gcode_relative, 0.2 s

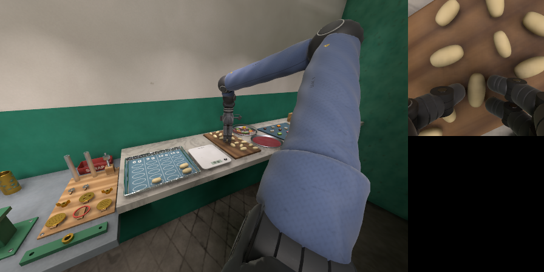R 443 -864 42, 0 -1 -100, -47 88 0, 26, tips 0 -25 177, 15 23 178, -15 23 178. Base. Head -56 22. Camera 104 -85 406, 51 -77 -38, -83 -56 0

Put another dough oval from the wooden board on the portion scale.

G91 G1 X0.0 Y0.0 Z0.0 A0.0 B0.0 C0.0 S22.0
M100 (thumb) 0.0 4.0 0.0
M100 (index) 0.0 -3.1 0.0
M100 (middle) 0.0 -2.3 0.1
